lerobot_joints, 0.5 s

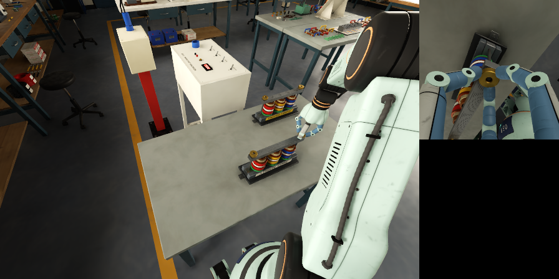R joints 49 27 96 8 52 132, 330 -387 167, 0 1 -100, -100 9 0, 22, tips 0 -19 145, 16 9 145, -16 10 146. Torso joints 282. Base. Camera 43 177 709, 59 -27 -76, -42 -91 0
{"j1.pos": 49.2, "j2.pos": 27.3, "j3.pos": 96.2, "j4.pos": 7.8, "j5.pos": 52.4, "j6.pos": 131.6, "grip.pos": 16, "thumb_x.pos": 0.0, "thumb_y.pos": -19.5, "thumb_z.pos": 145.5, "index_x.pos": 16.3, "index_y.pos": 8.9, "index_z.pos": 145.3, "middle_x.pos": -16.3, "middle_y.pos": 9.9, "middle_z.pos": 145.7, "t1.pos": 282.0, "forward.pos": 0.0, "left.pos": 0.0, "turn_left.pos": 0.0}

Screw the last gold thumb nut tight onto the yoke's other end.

{"j1.pos": 49.0, "j2.pos": 26.9, "j3.pos": 96.8, "j4.pos": 7.5, "j5.pos": 51.8, "j6.pos": 166.9, "grip.pos": 5, "thumb_x.pos": 0.0, "thumb_y.pos": -8.8, "thumb_z.pos": 140.5, "index_x.pos": -0.5, "index_y.pos": 3.2, "index_z.pos": 137.2, "middle_x.pos": -0.9, "middle_y.pos": -0.6, "middle_z.pos": 136.6, "t1.pos": 282.1, "forward.pos": 0.0, "left.pos": 0.0, "turn_left.pos": 0.0}
